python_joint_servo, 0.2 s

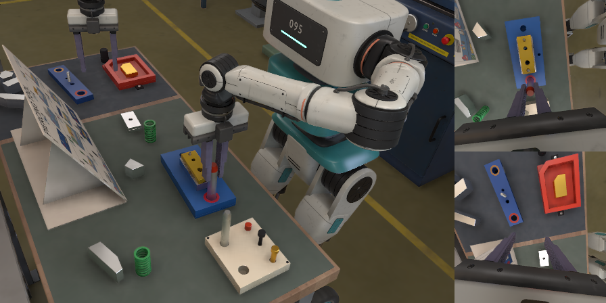R joints 116 54 -122 79 -73 83 129, 518 -400 979, 0 0 -100, -94 34 0, 78. L joints 102 35 -101 105 -81 84 -24, 436 129 956, 0 -1 -100, -100 5 0, 20. Torso joints 365. Base. Camera 830 757 1634, -43 -64 -64, -85 52 7
right.servo_j([2.029, 0.944, -2.127, 1.374, -1.275, 1.450, 2.255])
right.gripper.move(0.078)
left.servo_j([1.787, 0.608, -1.757, 1.833, -1.414, 1.461, -0.416])
left.gripper.move(0.020)
torso.move(0.365)
base.move(0.000, 0.000, 0.000)

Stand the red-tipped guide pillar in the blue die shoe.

right.servo_j([2.026, 0.940, -2.127, 1.367, -1.273, 1.451, 2.253])
left.servo_j([1.761, 0.608, -1.772, 1.834, -1.439, 1.435, -0.415])
left.gripper.move(0.000)
